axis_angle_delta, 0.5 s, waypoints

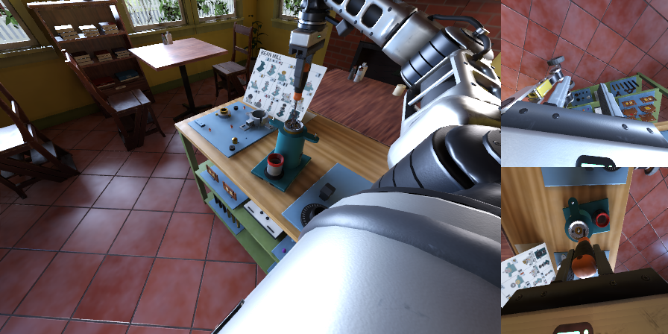R 404 -521 1131, 1 0 -100, -20 98 0, 33. L 359 240 1004, -1 0 -100, 87 -50 -1, 52. Base. Head -42 47. Camera 99 -53 1342, 51 -46 -73, -67 -74 0

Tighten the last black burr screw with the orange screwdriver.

right position: 0.1 0.1 0.0; rotation: 0.00 0.00 -1.00 67.8; gripper: 2.1
left position: -0.1 0.0 0.0
base: 0.0 0.0 0.0
